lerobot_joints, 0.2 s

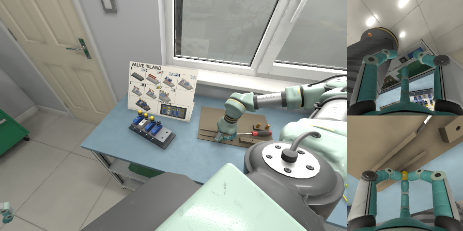R joints 70 96 -102 119 -125 71 35, 257 -501 800, 1 0 -100, -88 47 0, 11, tips 0 -15 133, 11 6 133, -11 6 133. L joints 87 62 -83 125 -128 117 55, 391 290 960, 0 1 -100, 86 51 0, 41, tips 0 28 146, 25 -14 147, -25 -15 147. Torso joints 358. Base. Head -38 46. Camera 88 -50 1394, 55 -43 -72, -61 -79 0
{"right_j1.pos": 69.7, "right_j2.pos": 96.4, "right_j3.pos": -102.3, "right_j4.pos": 119.4, "right_j5.pos": -124.9, "right_j6.pos": 71.0, "right_j7.pos": 35.4, "right_grip.pos": 8, "right_thumb_x.pos": 0.0, "right_thumb_y.pos": -15.3, "right_thumb_z.pos": 132.6, "right_index_x.pos": 11.0, "right_index_y.pos": 6.3, "right_index_z.pos": 132.7, "right_middle_x.pos": -10.9, "right_middle_y.pos": 5.9, "right_middle_z.pos": 132.8, "left_j1.pos": 86.8, "left_j2.pos": 61.6, "left_j3.pos": -82.7, "left_j4.pos": 125.4, "left_j5.pos": -127.7, "left_j6.pos": 116.6, "left_j7.pos": 55.5, "left_grip.pos": 29, "left_thumb_x.pos": 0.0, "left_thumb_y.pos": 28.2, "left_thumb_z.pos": 146.3, "left_index_x.pos": 25.1, "left_index_y.pos": -14.0, "left_index_z.pos": 146.9, "left_middle_x.pos": -25.2, "left_middle_y.pos": -14.8, "left_middle_z.pos": 147.0, "t1.pos": 357.8, "forward.pos": 0.0, "left.pos": 0.0, "turn_left.pos": 0.0, "pan.pos": -37.7, "tilt.pos": 45.7}

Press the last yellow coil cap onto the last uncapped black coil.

{"right_j1.pos": 69.7, "right_j2.pos": 96.5, "right_j3.pos": -102.2, "right_j4.pos": 119.5, "right_j5.pos": -124.9, "right_j6.pos": 71.2, "right_j7.pos": 35.4, "right_grip.pos": 0, "right_thumb_x.pos": 0.0, "right_thumb_y.pos": -10.3, "right_thumb_z.pos": 129.6, "right_index_x.pos": 4.1, "right_index_y.pos": 2.3, "right_index_z.pos": 127.7, "right_middle_x.pos": -3.9, "right_middle_y.pos": 2.0, "right_middle_z.pos": 127.8, "left_j1.pos": 86.8, "left_j2.pos": 61.6, "left_j3.pos": -82.7, "left_j4.pos": 125.4, "left_j5.pos": -127.7, "left_j6.pos": 116.6, "left_j7.pos": 55.5, "left_grip.pos": 29, "left_thumb_x.pos": 0.0, "left_thumb_y.pos": 28.1, "left_thumb_z.pos": 146.3, "left_index_x.pos": 25.0, "left_index_y.pos": -13.9, "left_index_z.pos": 146.9, "left_middle_x.pos": -25.7, "left_middle_y.pos": -14.6, "left_middle_z.pos": 146.8, "t1.pos": 357.8, "forward.pos": 0.0, "left.pos": 0.0, "turn_left.pos": 0.0, "pan.pos": -37.7, "tilt.pos": 45.7}
